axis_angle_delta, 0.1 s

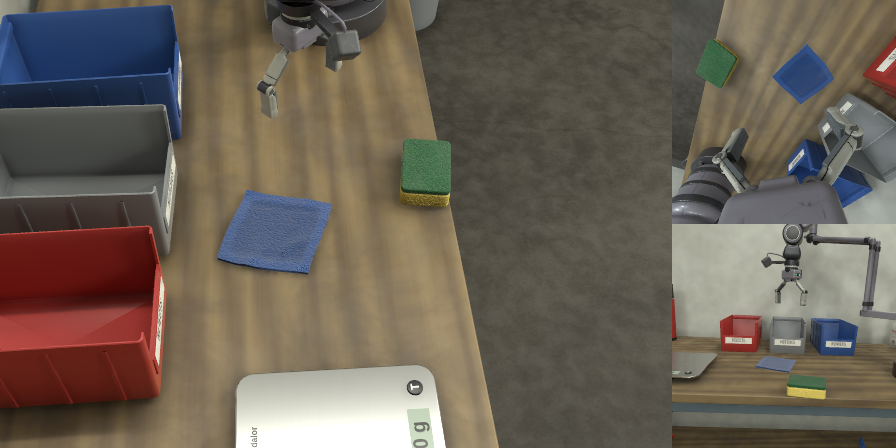R 275 -347 210, 0 0 -100, 0 -100 0, 92. Camera 761 -846 827, -42 48 -78, 75 66 0

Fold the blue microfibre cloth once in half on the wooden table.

gripper: 8.6
